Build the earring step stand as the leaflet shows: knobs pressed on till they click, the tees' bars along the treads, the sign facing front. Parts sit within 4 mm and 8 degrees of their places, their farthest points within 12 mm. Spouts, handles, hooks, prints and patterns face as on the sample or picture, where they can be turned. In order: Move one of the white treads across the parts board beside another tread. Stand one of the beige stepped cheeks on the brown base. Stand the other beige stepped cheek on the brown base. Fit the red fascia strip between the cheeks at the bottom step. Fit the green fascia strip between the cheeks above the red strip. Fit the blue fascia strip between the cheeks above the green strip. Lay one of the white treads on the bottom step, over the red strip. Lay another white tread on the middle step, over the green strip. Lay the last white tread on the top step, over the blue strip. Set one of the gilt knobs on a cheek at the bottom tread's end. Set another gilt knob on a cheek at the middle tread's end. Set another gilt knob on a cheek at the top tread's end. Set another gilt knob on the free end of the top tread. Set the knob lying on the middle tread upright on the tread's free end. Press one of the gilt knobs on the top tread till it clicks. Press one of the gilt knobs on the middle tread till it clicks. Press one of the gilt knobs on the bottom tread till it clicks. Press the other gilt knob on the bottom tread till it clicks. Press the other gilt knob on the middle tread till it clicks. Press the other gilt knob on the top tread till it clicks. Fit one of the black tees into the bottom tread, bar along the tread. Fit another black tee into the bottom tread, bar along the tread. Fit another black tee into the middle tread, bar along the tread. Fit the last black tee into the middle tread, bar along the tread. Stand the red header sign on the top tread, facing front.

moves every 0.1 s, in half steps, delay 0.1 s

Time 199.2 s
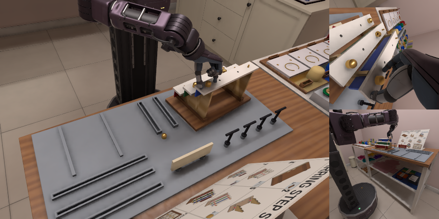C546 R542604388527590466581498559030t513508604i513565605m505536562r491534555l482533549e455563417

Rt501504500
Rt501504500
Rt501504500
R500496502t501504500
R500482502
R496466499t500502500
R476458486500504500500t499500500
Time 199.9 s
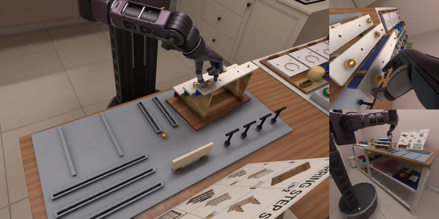C546 R542602387527590466581498559024t513514604i513565605m505536562r491534555l482533550e455562417

R453464469500506502500e472482505
R438498458500506502500
R432532453498506500500
R432554453498504500500
R435564457500504502500
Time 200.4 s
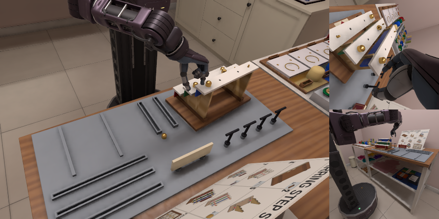C546 R528601377525590465584499555024t513514604i513565605m505536562r491534555l482533550e448562418

R441572461500504502500e476536502
R446578466498506500500e481536499
R455584470498506500500e488540501
R463588476
R476588486499504502500
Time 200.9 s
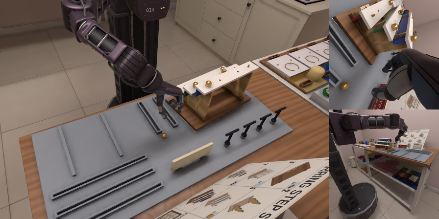C546 R514622367523590464586499551024t513514604i513565605m505536562r491534555l482533550e442572418

R486582493
R493566498
R498544500500502500500
R500520502
hold
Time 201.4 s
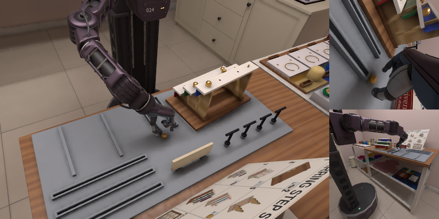C546 R511640365521591463587500549024t513514604i513565605m505536562r491534555l482533550e443583419

hold
hold
R499508504t500505500i500495500
R499518504
R500522502
R502518501t500504500i500496500
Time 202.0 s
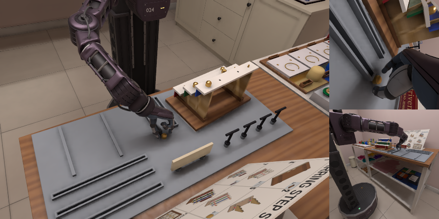C546 R510642365521591463587500549018t513518604i513561605m505536562r491534555l482533550e444585419

R501510504t500504500i500496500
Ri500496500
Rt501505500i500496500
Rt501505500i500495500
Rt501505500i500495500
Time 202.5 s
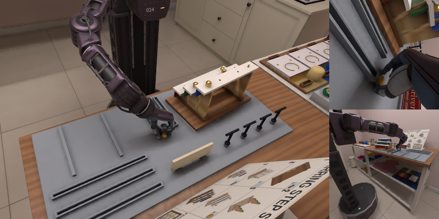C546 R511644366521590463587500549014t511521605i512559605m505536562r491534555l482533550e444586419

Rt501505500i501494500
Rt501505500i501493500
R498500500t501505500i501492500
R498484499t500505500i501491499
R500462500t500505500i501489499e491472498
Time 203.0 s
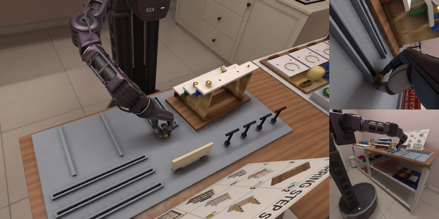C546 R511644366521591463587500549006t512527605i512555607m505536562r491534555l482533550e444586419

R505430505t501507498i501492498e488454495
R508406508500498500500t502511496i502490496m500500497r500500498l501500498
R514394513t501510497i501492497
R523394519500496502500t501509497r500500498
R535396526m500500497r500500498l500500498
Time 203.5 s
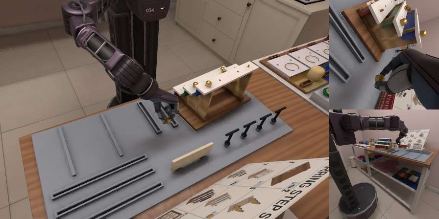C546 R513623367522591463586500550005t513528605i513553606m505537560r491534553l482533548e441576418

R546402534500496500500r500500498e509446502
R556414542
R566426549500496500500m500500498r500500498l501501498
R574442558500496500500
R581454560500496500500e538466503
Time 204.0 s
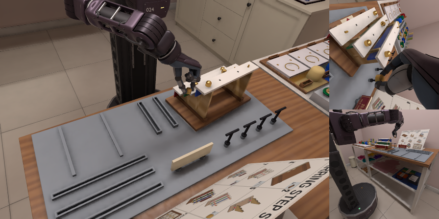C546 R527600377522591464585500553004t513528605i513553606m505537556r492534551l482534545e445563418

R584468563500496500500m500500499r500501499l500501499e546468503
R587478565e552478501
R589488566500498498500e556484502
R591494566500496498500e562482507
R591498568
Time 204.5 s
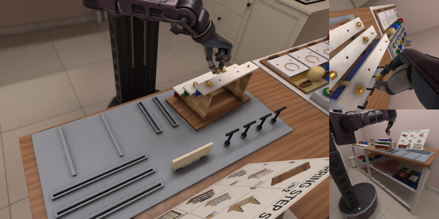C546 R549594393523591465583500555004t513528605i513553606m505537555r492535549l482535544e458555418

R589498568500496500500
R589502568500496500500
R589506566e578492522
R584512563500498498500e574494525
R574516558i501490497r500500499
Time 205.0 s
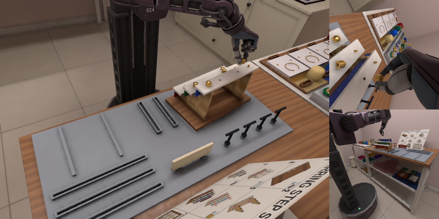C546 R573595410524591465582500558004t513528605i513553606m505537555r492535549l482535544e478553422

R552524541500498500500i501491498m500500499
R528526522
R511516510
R501506504t500508498
hold
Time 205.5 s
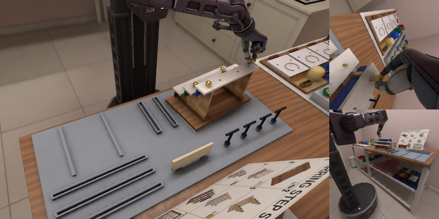C546 R583600418524591466581500559004t513528605i513553606m506537555r492535549l482535544e490555426

hold
hold
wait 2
R498498500
hold
hold
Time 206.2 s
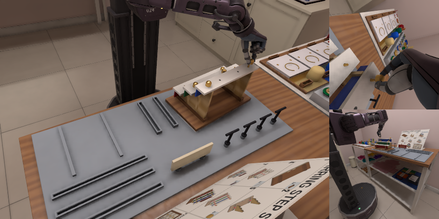C546 R583600417525591466581500559005t513528605i513553606m506537554r492535549l482535544e489555426

R501500504
hold
R499502502500500498500
R498506500500498494500
R498510500500498492500
R500514502
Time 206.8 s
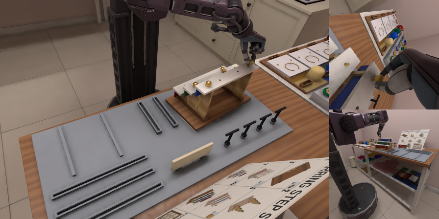C546 R582601417527590466581498559005t512528605i513553606m506537554r492535549l482535544e488556425

R500514502
R500516502
R500514502t502508497
hold
Rt502510497i502490497
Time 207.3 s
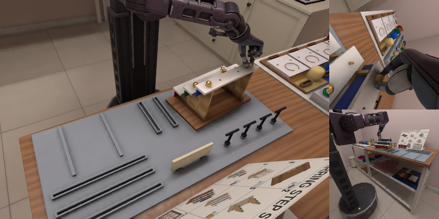C546 R582604417529589466580496559004t512528604i513553606m506537554r492535549l482535544e487558424

Rt502511497i502488496m500501499r500501499
Rt502513496i502487495l500500499
R500504502500500502500t501506498i501493498
R502504500t501500500i500500501m500499501r500499501l500500501
R502504500502500501500t500497500i500502500r500499501l500500501
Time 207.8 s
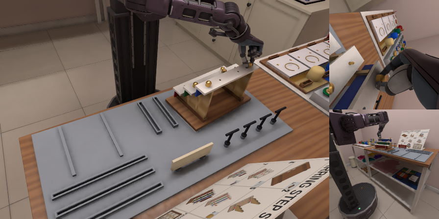C546 R582604417529590466580497559005t512528604i513553606m506538554r492536548l482535543e487558424

Rt500496500i500504500
R502506500t500489500i500511499m500500502r500500502l500500501
Rt501483500i500516498m500500504
R500498502t501481500i500515498l501498503
R500486500t502484500i500505499m500500505r500500502
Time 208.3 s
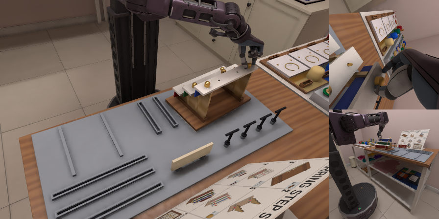C546 R583604417528590467581496559022t511517604i513566605m506537557r492535550l482535545e488559424

R500478500t502489500i500498501l500500503
R500474502t500503500i500496501m500500503r500500502l500500502
R501478504t500508501e501482504
R501488504i500498500r500500502l500500501e501486504
Rl500500501e500494502
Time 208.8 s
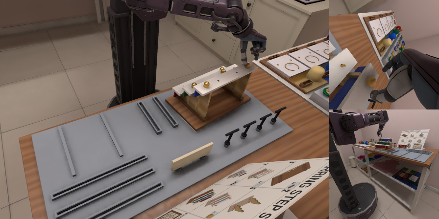C546 R583599417528590467581496559028t513510604i513566605m506537562r492535553l482533549e488556425

hold
Rr500499501
B504499500
B515495500
B530489500
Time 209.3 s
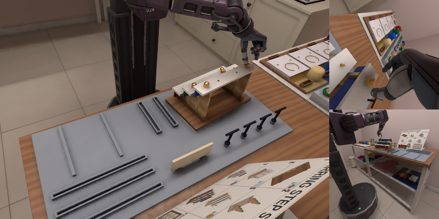C546 R583599416528590467581497559025t513513605i513565605m506537562r492534555l482533550e488555425

B542484500
B549482500
B549483500
B541486500
R500496508498500500500 B528490500
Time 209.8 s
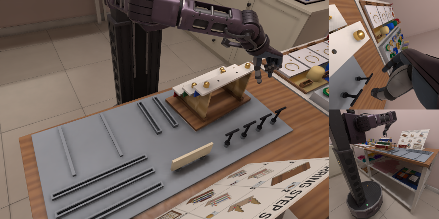C546 R588600390528590468581496559025t513513605i513565605m506537562r492534555l482533550e492555402

B512495500
hold
hold
hold
hold
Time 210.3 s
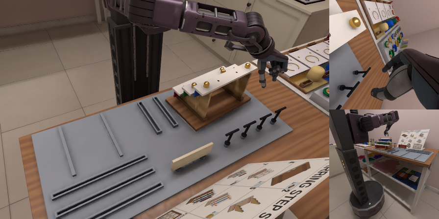C546 R588599387528590466581497559025t513513605i513565605m506537562r492534555l482533550e493554395

hold
hold
hold
hold
hold
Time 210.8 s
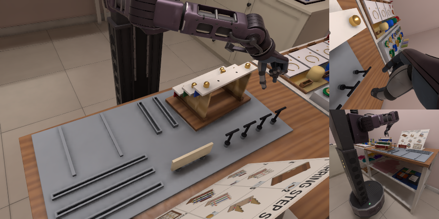C546 R588599386528590467581497559025t513513605i513565605m506537562r492534555l482533550e493555395

R491488513500496500500t499505500i500495500
R480478528500490500500
R472474536498482499500t500505500i500496500
R469480541498474499500t500505499i500495499
R464482546500466500500t500501500i500499500
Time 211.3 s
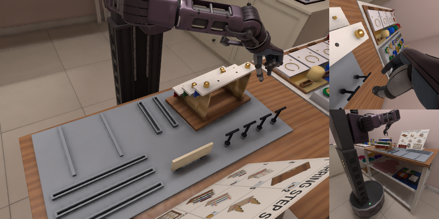C546 R584595391532590469575497567018t513518605i513560605m506537562r492534555l482533550e490553394

R459484552500464500500e470502489
R455486557498462500500t500499500
R452486562498462500500
R453492559498464500500
R458502554500464500500
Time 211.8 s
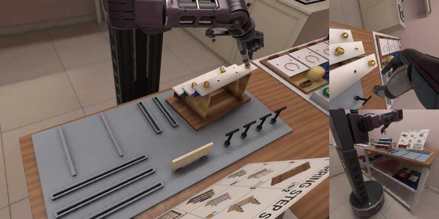C546 R573591406541589479549498587017t513519605i513560605m506537562r492534555l482533550e481554391

R463514549500462500500e486518493
R469524541500462500500
R476536535498462500500
R480544528498464500500
R486552518498466500500
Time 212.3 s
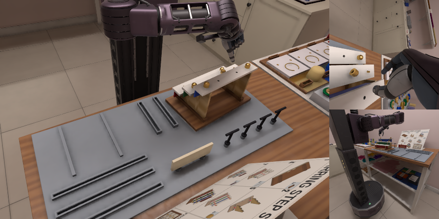C546 R564597417546588493517499599017t513519604i513560605m506537562r492534555l482533550e477560389

R493556512500468500500
R498550507500476500500e513530501
R499538504498486500500e511518501
R500518502498494500500
R500506502
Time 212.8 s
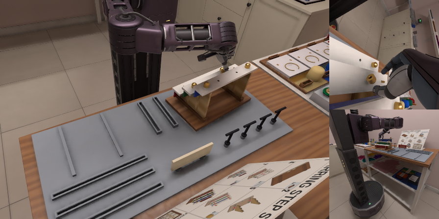C546 R562610419547588502495500600017t513519604i513560605m506537562r492534555l482533550e480569388

hold
hold
R498508500500502500500
R496516499500504498500
R496520499
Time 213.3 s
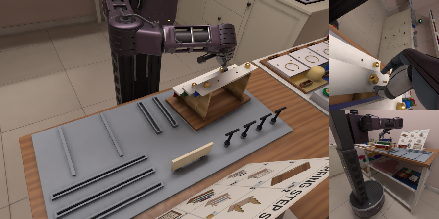C546 R562611419547588502496500600017t513519604i513560605m506537562r492534555l482533550e480570388

R499518502
R501510504
hold
hold
hold
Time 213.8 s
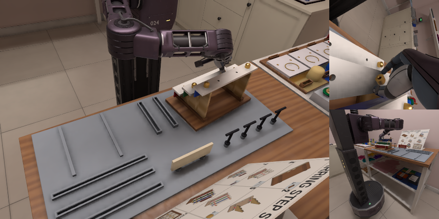C546 R562614418547588502497500600017t512519604i513560605m506537562r492534555l482533550e479573388

hold
hold
hold
Rt500505500i500495500
hold
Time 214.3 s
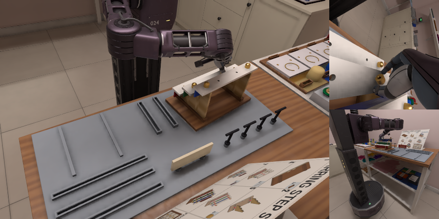C546 R562614418547588502497500600017t512519604i513560605m506537562r492534555l482533550e479573388

Rt500505500i500495500
Rt500504500i500495500
Rt500504500i500495500
Rt500504500i500494500
Rt500501500i500497500
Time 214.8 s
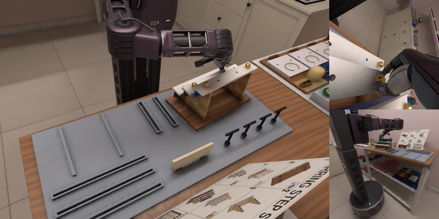C546 R562614418547588502497500600007t512525605i513553606m506537562r492534555l482533550e479573388

Rt501506498i501493498
Rt501512496i502488495m500500497r500500498l500500498
Rt502516495i503485494l501500498
Rt501510497i502490497r500500498
Rt501506498i501495498m500500497r500500498l501500498
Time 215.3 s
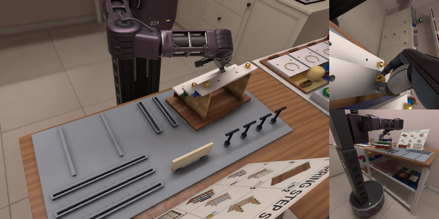C546 R562614418547588502497500600005t513526604i513550605m506537560r492534553l482533548e479573388

Rr500500498
Rt501507498m500500497r500500498l500500498
Rr500500498
hold
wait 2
R500494502
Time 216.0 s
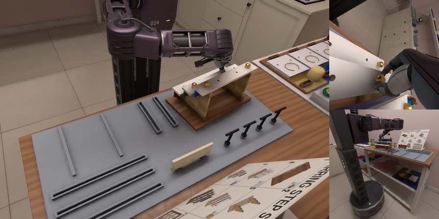C546 R562614418547588502497500600005t513526604i513551605m506537556r492534550l482533545e479573388

R500484502
R501476504
R501474504
R501480504
R500488502
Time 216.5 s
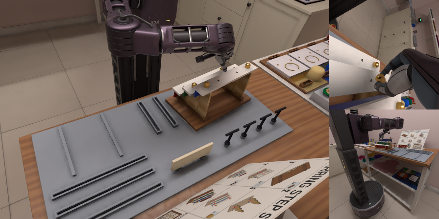C546 R562609418548588502497500600005t513526604i513551605m506537556r492534550l482533545e479571388

hold
hold
hold
R498486500500506500500
R494470493500514500500e485474498
R479458472500522500500e462462495
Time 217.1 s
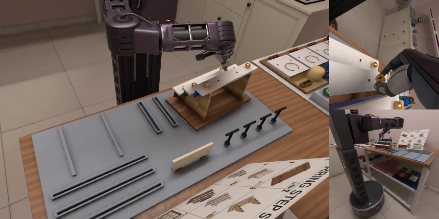C546 R561608418547588501498500600005t513526604i513551605m506537556r492534550l482533545e479569388

R464456455500528500500e436468493
R460466455500534500500
R468480463500536500500i500493498m500501499r500501499l500501499
R472488464499538502500i500494499
R472490462499538502500
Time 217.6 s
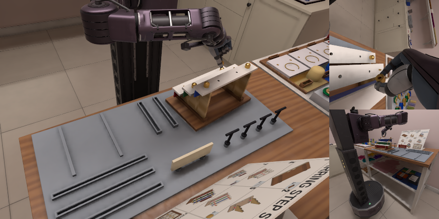C546 R553599408546588488525500597006t513526604i513551605m506537556r492534550l482533545e465562387

R467490459500538500500t502507498r499501499
R464490455500538500500e442482508
R461492450500538500500t501506499e443482510
R458492447498538500500i501492497
R457494445498538500500i501493498
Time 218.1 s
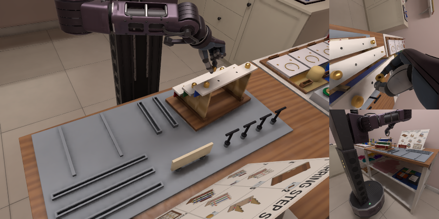C546 R544596395539588473557500582006t514526604i513552606m506538555r491535549l482534544e450558388

R457498445500538500500i501494498
R459504444500538500500t500507498
R462510448500538502500
R465514453498536500500e468496512
R466522455498538500500e470496512
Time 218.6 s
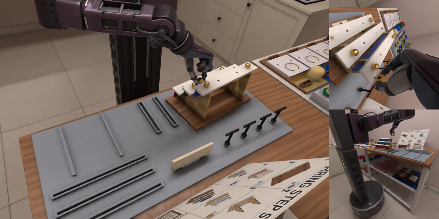C546 R532597379527588462582500558006t513526604i513551605m506538555r491535549l482534544e438557392

R469528460500538500500e476498510
R472534462500538500500
R477538467498538500500
R481540474498538500500
R486544479500538500500
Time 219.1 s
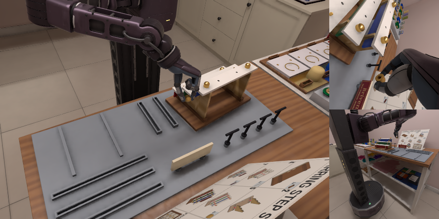C546 R524605368513588455596500527006t513526604i513551605m506538555r491535549l482534544e432558394

R487544481500538500500
R490548484500538500500
R492552485500540500500
R493554487498538500500
R495558489498538500500
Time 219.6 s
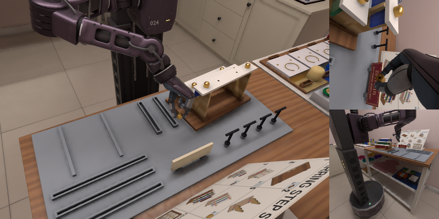C546 R520618362496588454600500492006t513526604i513551605m506538555r491535549l482534544e434563392

R496564493500538500500
R499566494500538500500
R499566496500536500500
R500562498498532500500e537532491
R500554502498524500500e532530494
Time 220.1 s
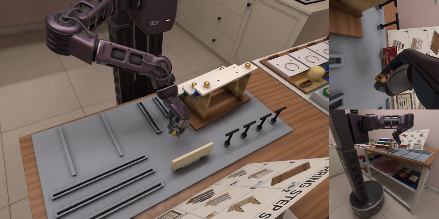C546 R518635360481588458591500459006t513526604i513551605m506538555r491535549l482534544e441574389

R500540502500512500500e518524498
R500522502500504500500
hold
hold
Rt500505499i501495499
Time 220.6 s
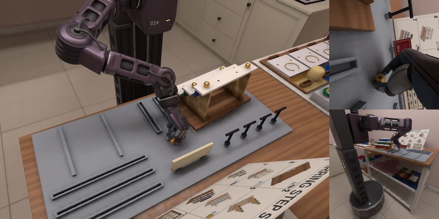C546 R518644360476588460586500449006t513526604i513551605m506538555r491535549l482534544e446579388

Rt500502500i500498500
Rt500499500i500501500
Rt500497500i499503500
Rt500495500i500505500
Rt500491500i500509500m500499503r500500502l500500501
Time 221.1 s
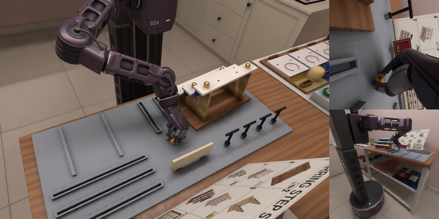C546 R518644360476588460586500449008t513524605i513553606m506538555r491535549l482534544e446579388

Rt500494500r500500503l500500503
Rm500500505r500500503l500499503
Rm499500505r500500503l500500502
Rl500500501
Rr500500502l500500501
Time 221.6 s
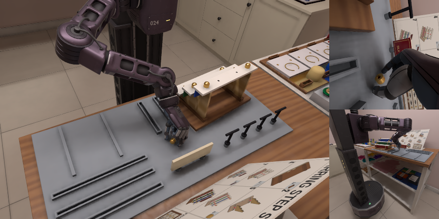C546 R518644360476588460586500449020t513517605i513562606m505537560r491535552l482534547e446579388

Rm500500501l500500501
hold
Rr500499501l501500501
hold
R500498502505500497500
R500496500511500493500r500499501l500499501
R500496500515500492500
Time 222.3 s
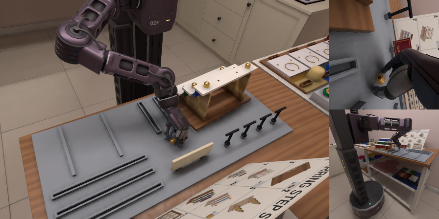C546 R518644360477590462586500449020t513517605i513562606m505537562r491534555l482534549e445579388

R500496500515500492500
R500496500514500490500
R498496500516502490500
R498496500516502490500
R500494500516500490500
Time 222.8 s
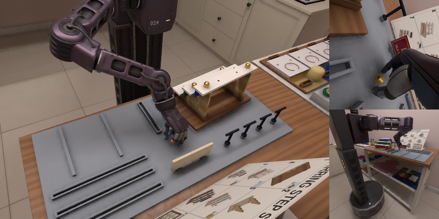C546 R518643360485596475586500448020t513517605i513562606m505537562r491533556l482533550e442577389

R500496500514500490500
R500496500514500490500
R500496500516500492500
R500496500516500492500
R500498500516500490500
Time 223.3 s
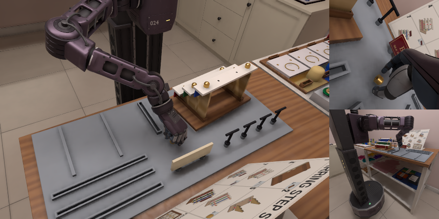C546 R518642360493599489586500448020t513517605i513562606m505537562r491533556l482533550e439576390

R498496500516500490500
R498496500514500490500
R500496500514500490500e496492501
R500498500516500492500
R500498500516502492500
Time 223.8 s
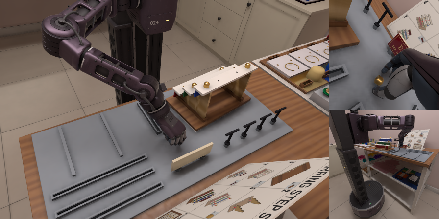C546 R518642360502600503586500448020t513517605i513562606m505537562r491533556l482533550e437575390

R500498500514502490500
R498496500514500490500
R498496500516500490500
R500498500516500490500
R500498500516500490500
